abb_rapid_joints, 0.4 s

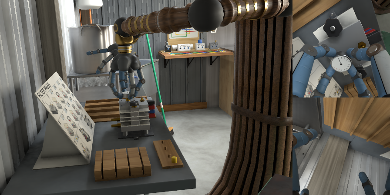R joints 93 81 -103 137 36 -77 8, 580 -506 198, 57 -29 -77, 67 71 22, 150, tips 0 -85 179, 146 0 157, 0 85 179, -146 0 157. L joints 15 86 -95 95 85 -85 76, 634 -86 164, 0 0 -100, -100 8 0, 43, tips 0 31 177, 31 0 177, 0 -32 178, -32 1 177. Torso joints 444. Base. Camera 1141 1104 484, -43 -86 -25, -89 46 -4
T_ROB_R: MoveAbsJ [93.3,80.7,-102.5,136.9,35.7,-77.5,7.8], vmax, fine, tool0;
T_ROB_R: g_MoveTo 149.7;
T_ROB_R: Set_thumb [0.0,-84.8,178.8];
T_ROB_R: Set_index [145.7,0.0,157.4];
T_ROB_R: Set_middle [0.1,84.5,178.9];
T_ROB_R: Set_ring [-146.1,-0.1,157.2];
T_ROB_L: MoveAbsJ [15.0,85.6,-94.8,95.3,84.9,-85.3,76.3], vmax, fine, tool0;
T_ROB_L: g_MoveTo 43.0;
T_ROB_L: Set_thumb [0.0,30.9,177.5];
T_ROB_L: Set_index [30.9,0.4,177.2];
T_ROB_L: Set_middle [-0.3,-31.6,177.9];
T_ROB_L: Set_ring [-31.7,0.6,177.5];
Set_torso [444.4];
Set_base [0.0,0.0,0.0];

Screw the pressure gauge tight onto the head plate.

T_ROB_R: MoveAbsJ [93.3,80.6,-102.7,136.8,35.6,-77.4,7.8], vmax, fine, tool0;
T_ROB_R: g_MoveTo 149.5;
T_ROB_R: Set_thumb [0.0,-84.6,178.9];
T_ROB_R: Set_index [145.3,0.0,157.9];
T_ROB_R: Set_middle [0.1,84.2,178.9];
T_ROB_R: Set_ring [-146.7,-0.1,157.1];
T_ROB_L: MoveAbsJ [14.7,86.4,-95.6,95.1,85.6,-84.6,33.8], vmax, fine, tool0;
T_ROB_L: g_MoveTo 28.0;
T_ROB_L: Set_thumb [0.0,15.9,170.6];
T_ROB_L: Set_index [8.8,0.4,166.3];
T_ROB_L: Set_middle [0.3,-7.5,166.0];
T_ROB_L: Set_ring [-8.1,0.0,165.7];
Set_torso [445.7];
Set_base [0.1,0.0,0.0];
